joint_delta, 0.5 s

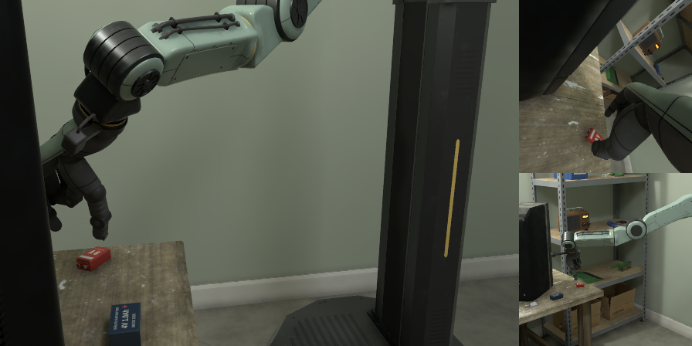R joints -48 58 29 -38 -92 77, 640 430 823, -11 -17 -98, 84 -55 0, 37, tips 19 17 149, 19 95 150, 8 52 89, -13 48 80. Torso joints 574. Camera 522 1159 1106, -18 -94 -29, -98 19 0

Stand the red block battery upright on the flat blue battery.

R502473483500533530478t500517500i500487500m500500500r500500500
